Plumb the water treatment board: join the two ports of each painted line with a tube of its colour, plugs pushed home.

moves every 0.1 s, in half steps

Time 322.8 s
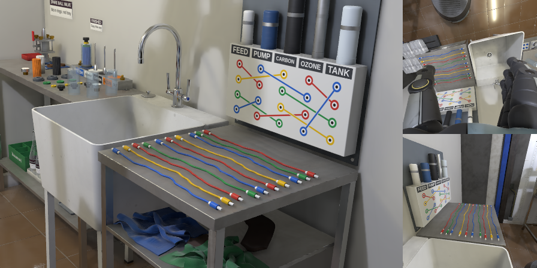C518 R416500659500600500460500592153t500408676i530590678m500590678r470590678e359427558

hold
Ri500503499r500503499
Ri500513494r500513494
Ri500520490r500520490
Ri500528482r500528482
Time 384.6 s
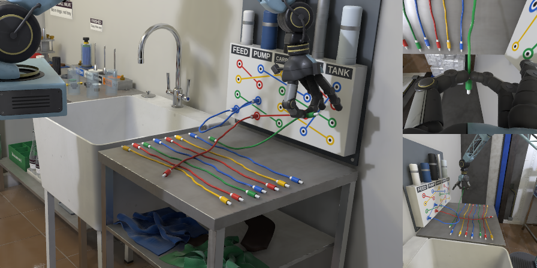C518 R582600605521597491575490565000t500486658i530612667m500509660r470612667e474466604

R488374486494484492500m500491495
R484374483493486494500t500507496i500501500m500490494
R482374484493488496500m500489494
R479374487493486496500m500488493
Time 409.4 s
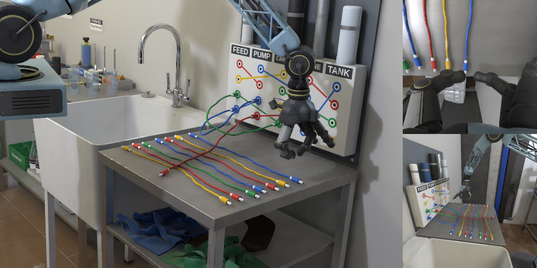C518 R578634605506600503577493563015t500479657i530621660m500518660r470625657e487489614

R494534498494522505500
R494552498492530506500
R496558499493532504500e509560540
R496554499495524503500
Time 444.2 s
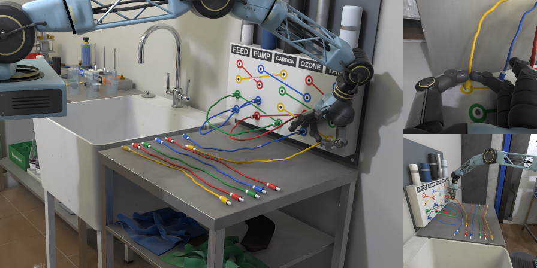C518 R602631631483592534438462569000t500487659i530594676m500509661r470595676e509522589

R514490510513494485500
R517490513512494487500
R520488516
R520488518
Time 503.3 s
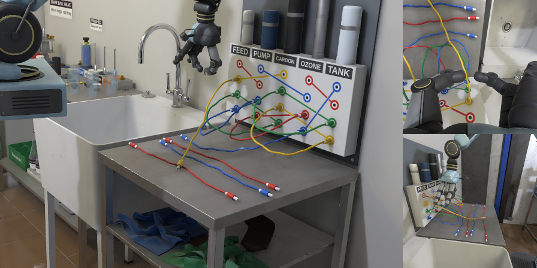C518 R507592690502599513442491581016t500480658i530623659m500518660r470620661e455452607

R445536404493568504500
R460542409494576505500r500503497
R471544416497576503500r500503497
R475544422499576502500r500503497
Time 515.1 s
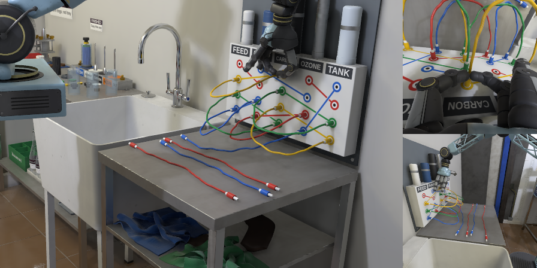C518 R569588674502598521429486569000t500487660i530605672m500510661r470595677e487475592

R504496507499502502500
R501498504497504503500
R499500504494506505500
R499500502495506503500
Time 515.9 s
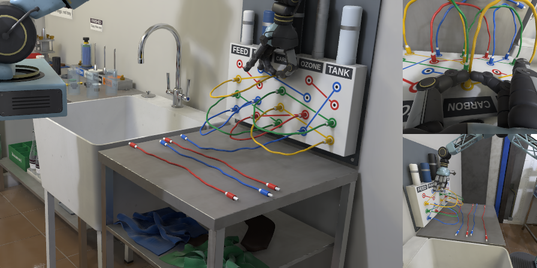C518 R569588674499598517433486573000t500487660i530605672m500509662r470595676e487476594

Ri500504497m500465471
Rt500519485i500505496m500471478r500504498
Rt500507493i500514490m500489490r500518490
Rt500495497i500514490m500505498
Rt500493498i500520484m500509499r500524483
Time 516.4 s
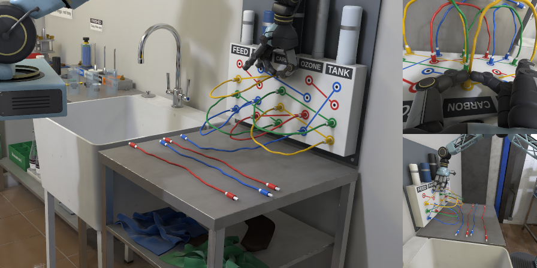C518 R569588674499598517433487573001t500486659i530613667m500510660r470608670e487476594

R500498500t500492499i500511490m500510500r500514490
Ri500507494m500507501r500511491
Rt500497500m500502500
Rt500500499
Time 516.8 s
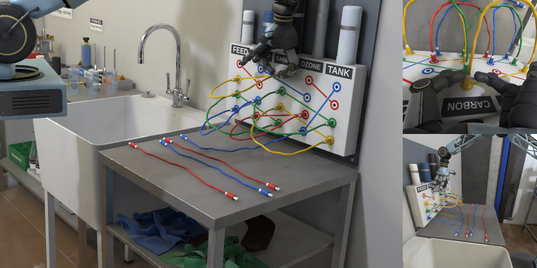C518 R569588674499598518433487573017t500479658i530625656m500519660r470623658e487476594

R497500497t500501500
R493500494
R488496490
R484488485
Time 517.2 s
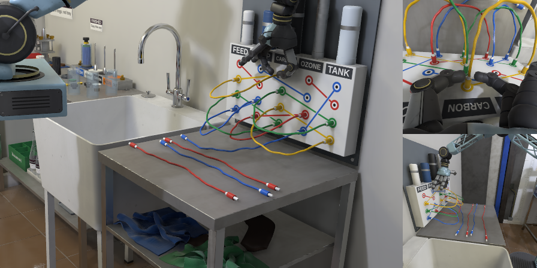C518 R568588673500598518433487573016t500479658i530625657m500519660r470624657e486475593

R473466477
R465438471
R447426455498500501500
R428434441496500501500e429418464
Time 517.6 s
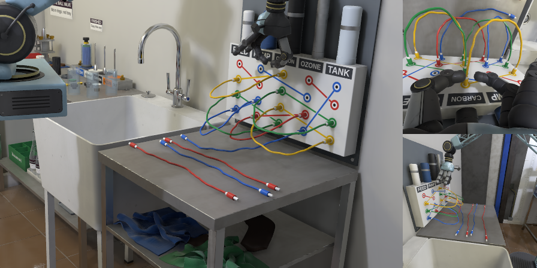C518 R560577666500599517433487573016t500479658i530625657m500519660r470624657e478463587

R415456429494500500500
R407478418490504499500
R412504409489512501500
R423524402493522502500
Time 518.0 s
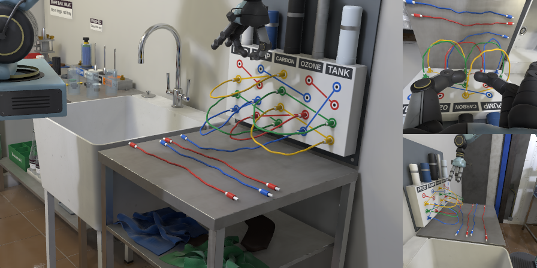C518 R543571651502599512434492575016t500479658i530625657m500519660r470624657e460446579

R437544398495534503500
R448556395497542503500
R460566396499548504500
R469570399499552504500
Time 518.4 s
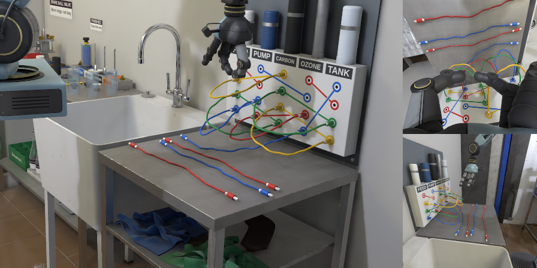C518 R529583626504599509462493592016t500479658i530625657m500519660r470624657e451440574

R478576399499556504500
R483580401497560503500
R491582403497562503500
R498584408499562502500
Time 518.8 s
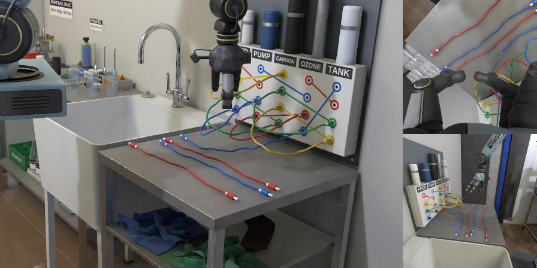C518 R525601604505600507507493600016t500479658i530625657m500519660r470624657e455442572

R503588407499564502500
R506590408499566502500
R509588413500566500500
R510586417500564500500
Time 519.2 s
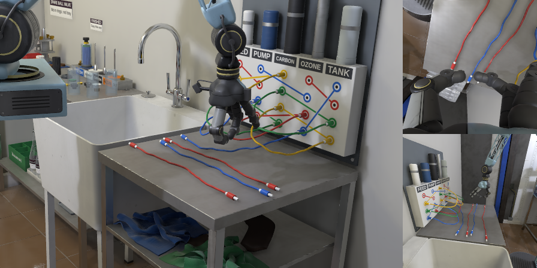C518 R527620584506600505554493584016t500479658i530625657m500519660r470624657e467450571

R509576428500554500500
R507560442500544500500
R504534466500526500500
R501512490
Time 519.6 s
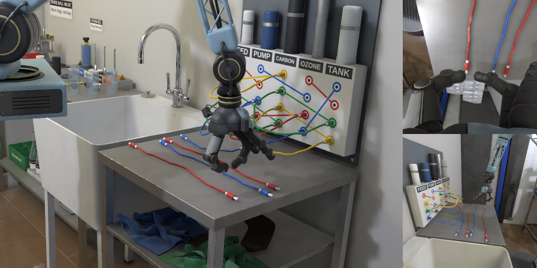C518 R528633572506600503579493561016t500479658i530625657m500518660r470624657e477459568

R500500500498500499500
hold
hold
R499522502501498498500
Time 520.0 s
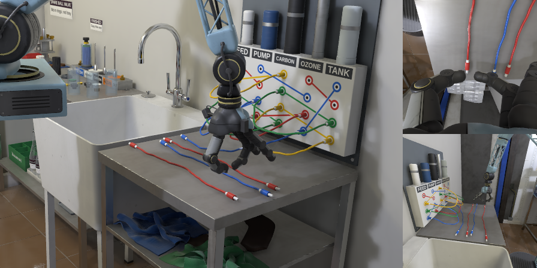C518 R528633572507600503579493561016t500479658i530625657m500518660r470624657e477459569

R497544503499496498500
R497556503499494498500
R497556503499494498500
R496550501
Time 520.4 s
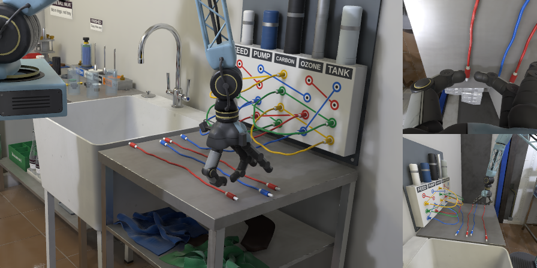C518 R528643572508600502577492564016t500479658i530625657m500518660r470624657e484466569

R500542500
R500532500
R500524500
R500514500
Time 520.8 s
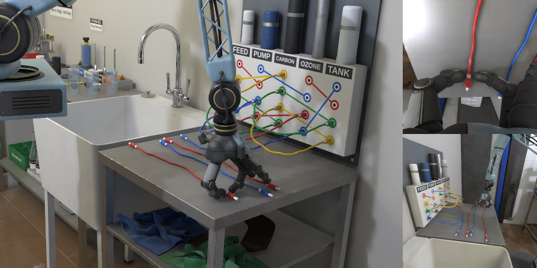C518 R528652572508600502576492564016t500479658i530625657m500518660r470624657e489472569

hold
hold
Rt500502501m500496500
Rt500503501m500495500
Rt500503501m500495500
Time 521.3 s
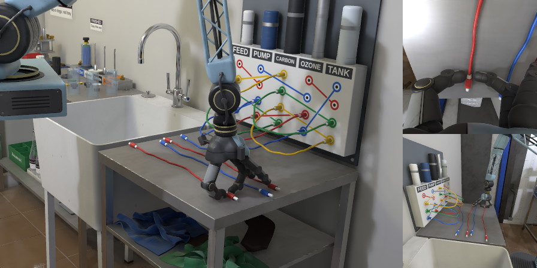C518 R527652572508600502576492564011t500481657i530625657m500516660r470624657e489473569

Rt500503501m500495500
Rt500503501m500495500
Rt500498501m500499500
Rt500505497i500498502m500488492r500497503
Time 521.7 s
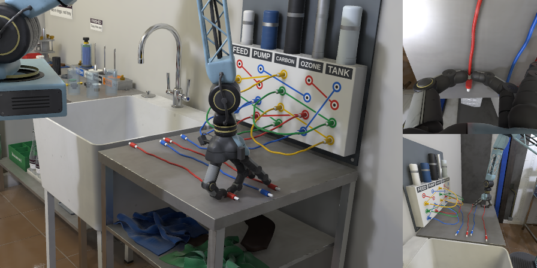C518 R527652572508600502576492564005t500484657i530625657m500512661r470624657e489473569

Rt500513492i500494505m500477483r500493506
Rt500520488i500491508m500469476
Ri500492507r500492506
R500496500t500517490i500492506m500473481r500492506
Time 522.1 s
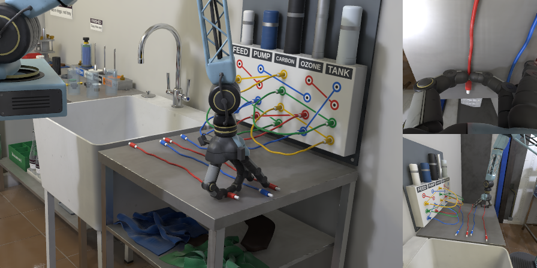C518 R528653572508600502576492564000t500486656i530617663m500509658r470617663e489473569

R500490500t500515492i500492506m500476485r500492506
R500482500t500513493m500479487r500492505
R500472500t500510495i500497502m500483490r500492505
R500462500t500509495m500484491r500492505
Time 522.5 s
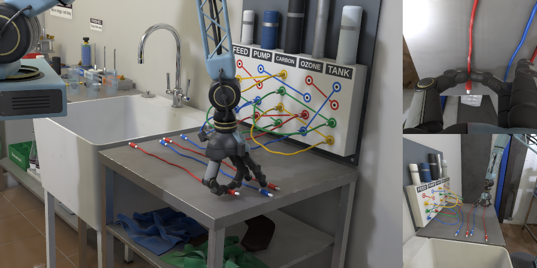C518 R528649572509600502576492564000t500486657i530608670m500509659r470607670e487470569

R500454500r500492505
R500462500
R498480499
hold
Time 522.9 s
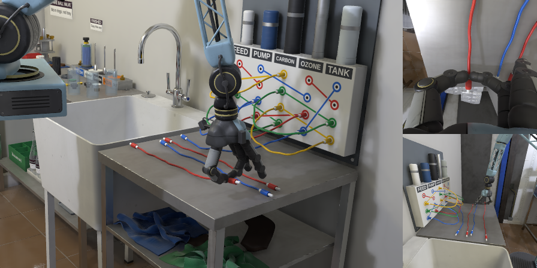C518 R527641572509600502576492564000t500486657i530605672m500509660r470600675e482464569

hold
R507476504499496498500
R514450510497494497500
R518424518495492494500
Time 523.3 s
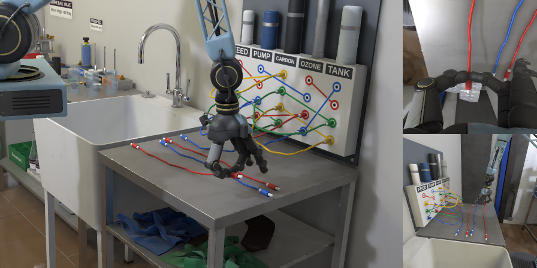C518 R529636573510600501575492566000t500486657i530605672m500509660r470599675e478460571

R523408521493490494500e435446543
R529394523493490494500e425442542
R530386526494488492500t500512494i500503498m500481488e421442535
R529384528494486492500t500514492m500478485e419446526
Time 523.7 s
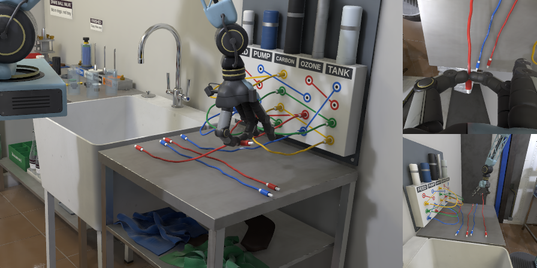C518 R535614578516599498568491572000t500486657i530605672m500509660r470599675e462448579

R530384534494486492500t500516490m500475482e421452518
R526390547494482492500t500518488m500472479
R521396563494474492500t500519487m500470477
R514410579495468494500r500500499
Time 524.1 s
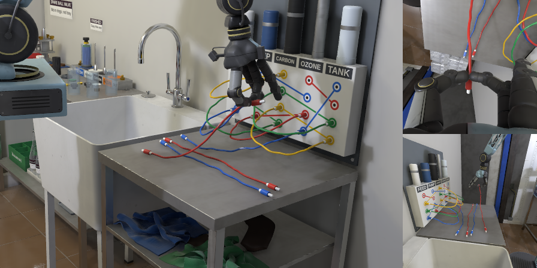C518 R540589588522597497556490582000t500486657i530606672m500509660r470599675e446438581

R506426593497464495500t500520487m500469476
R498446606499460498500t500520486m500468475
R491462616500456500500t500521486m500468474r500496501
R487478621502454501500
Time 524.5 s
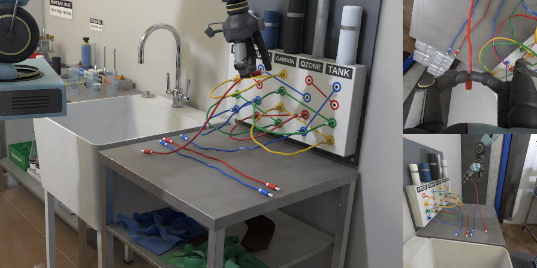C518 R540576611525597503529490595000t500487658i530606672m500509660r470598674e439435583

R481490621502454501500
R481496621501454502500
R480500623501454504500
R482506622501452504500
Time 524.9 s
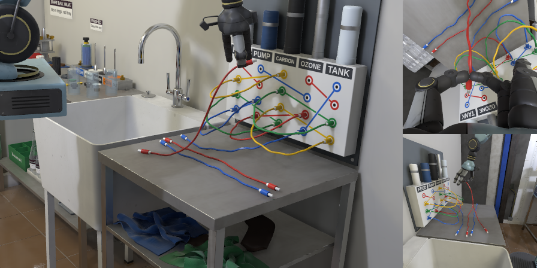C518 R536574638520597510494491599000t500487658i530606672m500509660r470595676e442437586

R482510622501450504500
R487518621500448506500
R492528619501446511500e561548539
R502538611506448516500e568560552
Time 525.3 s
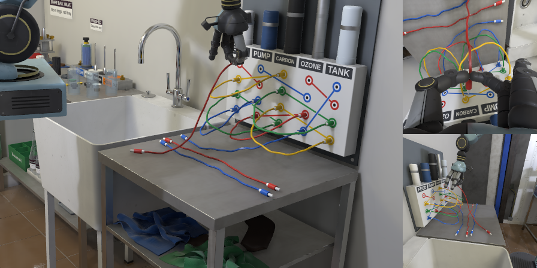C518 R533578665510598516456490589000t500487658i530606672m500509660r470595676e452445594

R513546602508452521500e571572563
R529550579516468524500e576578554
R544554555524484526500e579582536
R551554540526494526500e582586518
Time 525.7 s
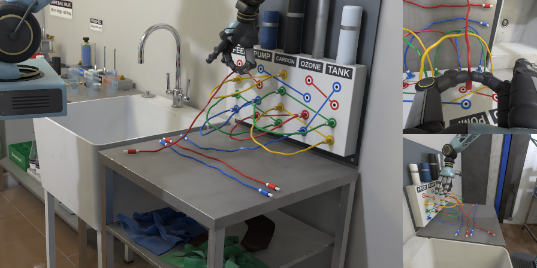C518 R538589684487596525438472573000t500487658i530606672m500509660r470595676e468462606

R547558533518498518500
R538562528
R527552521
R521538515
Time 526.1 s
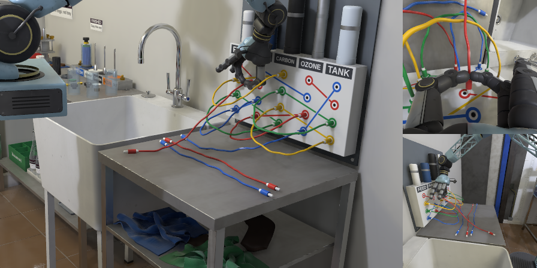C518 R546601691479592532439462570000t500487658i530606672m500509660r470595676e481477610

R513520506t500520486i500502499m500468475r500499501
R504506501t500517489i500500499m500473480r500496502
Rt500514492i500498501m500477485r500493503
Rt500511494i500497502m500482489
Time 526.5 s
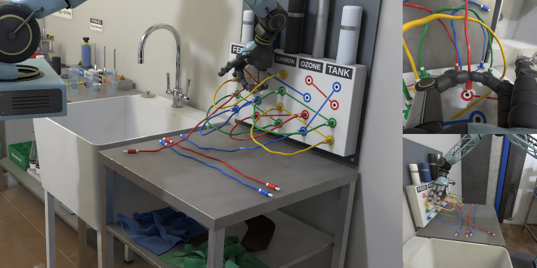C518 R547604692480592532440462570000t500487658i530605672m500509661r470592677e482480610

Rt500510494i500495503r500499501
R506500502i500498501r500503499
R512500503i500502498r500504499
R513502506i500502499r500503499
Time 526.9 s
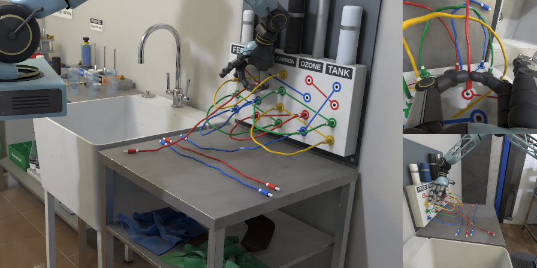C518 R548604692480592533440462570000t500487658i530602674m500509661r470592678e483480611

R510504507i500499500
R506506508
R506506508i500499500r500501499
R507498506497500497500i500497501
